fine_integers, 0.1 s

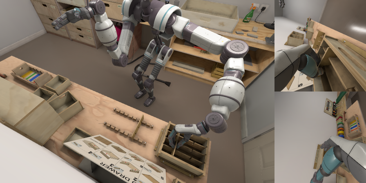R 731 -37 538, 72 69 8, 67 -67 -32, 119, tips 21 -14 152, 30 130 154, 6 130 155. L 640 757 81, 56 17 -81, -31 95 -2, 2, tips 21 -47 154, 30 -69 155, 6 -69 155. Base. Camera 982 757 849, -46 -44 -77, -71 70 3
73137,-3710,53818,-16950,-3794,-16038,11900,2132,-1358,15191,2994,12959,15360,575,13026,15451,63954,75653,8145,-4039,24861,1047,183,2125,-4683,15367,3011,-6902,15496,580,-6909,15489,0,0,0

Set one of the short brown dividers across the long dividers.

73136,-3700,53814,-16951,-3795,-16037,11900,2125,-1353,15192,2996,12955,15362,572,13023,15453,63943,75661,8129,-4039,24846,1049,444,2105,-4532,15336,3001,-7063,15502,583,-7087,15510,7,7,0
